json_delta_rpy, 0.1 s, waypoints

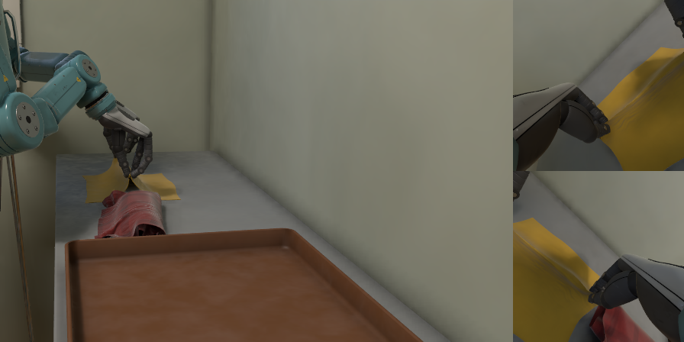R 367 24 62, 1 0 -100, 100 1 1, 0, tips 14 37 125, 19 51 126, 4 49 125. L 363 238 62, 1 0 -100, -100 -1 -1, 0, tips 15 -33 124, 20 -47 124, 4 -45 124. Base. Camera 258 -1334 353, 26 94 -21, 96 -26 3

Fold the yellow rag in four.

{"right": {"position": {"x": -4.8, "y": 0.0, "z": 38.3}, "rotation": {"roll": 0.1, "pitch": 0.2, "yaw": -0.4}, "thumb": {"thumb_x": 4.1, "thumb_y": 23.4, "thumb_z": -8.8}, "index": {"index_x": 0.2, "index_y": -15.0, "index_z": -5.9}, "middle": {"middle_x": 0.3, "middle_y": -5.7, "middle_z": -2.7}}, "left": {"position": {"x": -3.2, "y": 1.2, "z": 37.3}, "rotation": {"roll": 0.1, "pitch": 0.1, "yaw": 0.0}, "thumb": {"thumb_x": 2.1, "thumb_y": -17.2, "thumb_z": -6.0}, "index": {"index_x": 0.2, "index_y": 12.5, "index_z": -5.8}, "middle": {"middle_x": 0.7, "middle_y": 4.6, "middle_z": -2.2}}, "base": {"forward": 0.0, "left": -0.6, "turn_left": 0.0}}
